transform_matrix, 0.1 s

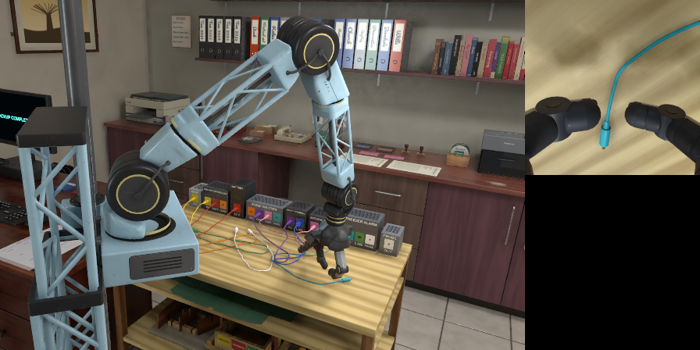R 632 95 855, 0 8 -100, -9 99 8, 20, tips 0 -22 158, 30 123 158, 0 21 161, -30 125 157. Base. Camera -9 -986 1565, 33 89 -31, 94 -34 4
matrix: -0.996 -0.085 0.000 0.632 -0.085 0.993 0.085 0.095 -0.007 0.084 -0.996 0.855; gripper: 0.020; thumb: 0.000 -0.022 0.158; index: 0.030 0.123 0.158; middle: 0.000 0.021 0.161; ring: -0.030 0.125 0.157
base: 0.000 0.000 0.000

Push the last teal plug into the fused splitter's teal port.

matrix: -0.998 -0.059 0.002 0.666 -0.059 0.995 0.085 0.097 -0.007 0.084 -0.996 0.866; index: 0.030 0.125 0.157; middle: 0.000 0.021 0.160
